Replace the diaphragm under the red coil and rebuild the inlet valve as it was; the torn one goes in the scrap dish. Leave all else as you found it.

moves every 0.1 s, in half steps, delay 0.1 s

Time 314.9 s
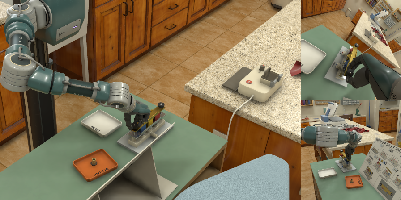C536 R496771578500600500571500571018t514531624i524563625m506564625r490542556l478541551e405700551

R499498506500568500500
R499498506499558498500
R499498506499552498500e497466502
R498498507500552500500
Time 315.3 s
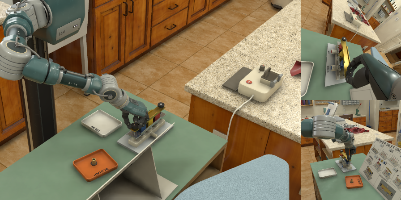C536 R497771578500600500595500531018t515531624i524563625m506564625r490543556l478541551e401689551

R498498507500554500500
R499498506498560501500
R499498506498566501500
R499498506497572500500
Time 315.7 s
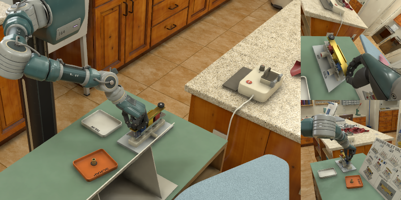C536 R497771578500600500599501490018t515531624i524563625m506564625r490543556l478541551e401688551

R499500506498588501500
R501500504498608501500e576520516
R501498504498620501500
R501498502497624502500e607520535
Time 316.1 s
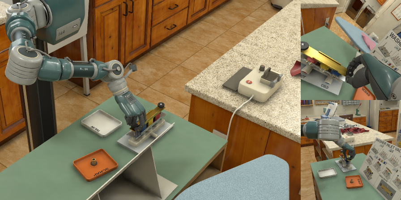C536 R497771578500600501571500429018t515531624i524563625m506564625r490543556l478541551e410694552

R501498502497626502500
R501498502497626502500t502511497m500494497e593530544
R498498501500624503500t501505499i500498499m500498499e582528545
R498498501500618503500t500501500i500501500m500501500e565520540
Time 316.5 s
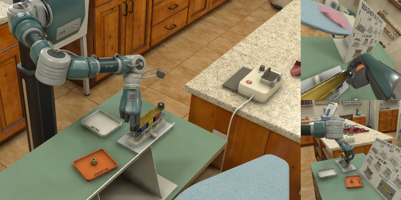C536 R497771578501600500489500401018t515530624i524563625m506564625r490543556l478541551e430699560

R500498503500544503500t500500499i500502500m500502500
R498496504498450501500t500499499i500503500m500502500
R495494504500392500500t501498500i500503500m500502500e445468467
R497496505500378500500t500497500i500503500m500503500
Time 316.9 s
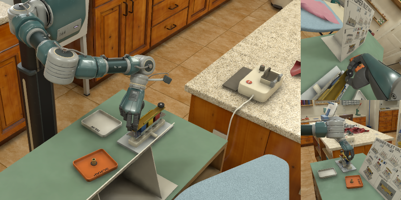C536 R497771578500600500480500402023t515528624i524565625m506566625r490543556l478541551e435700563

R498498504500374500500m500502500e411466458
R499500506500374500500r500498502l500499501
R499496506502374499500i500501500r500499504l500499503e394478466
R497498505502376499500r500498507l501497504
